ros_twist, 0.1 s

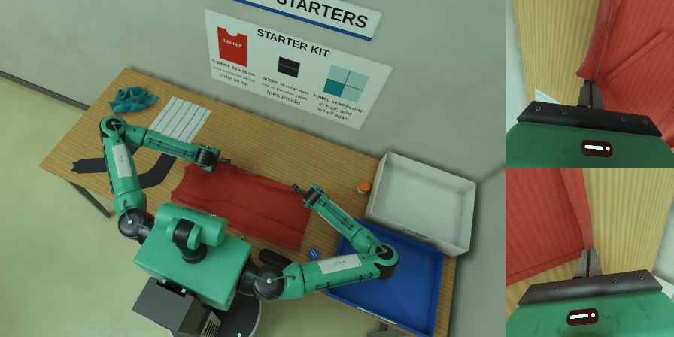R 595 -294 875, 47 1 -88, 88 5 47, 4. L 549 193 936, 45 -1 -89, -89 -4 -45, 3. Base. Camera -118 -246 2303, 45 17 -88, 40 -92 3

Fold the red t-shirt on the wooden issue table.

right_twist: {linear: {x: -0.035, y: 0.001, z: -0.016}, angular: {x: -0.02, y: -0.18, z: 0.00}}
right_gripper: {position: 0.001}
left_twist: {linear: {x: -0.116, y: -0.004, z: -0.054}, angular: {x: 0.04, y: -0.17, z: 0.00}}
left_gripper: {position: 0.000}
cmd_vel: {linear: {x: 0.000, y: 0.000}, angular: {z: 0.00}}
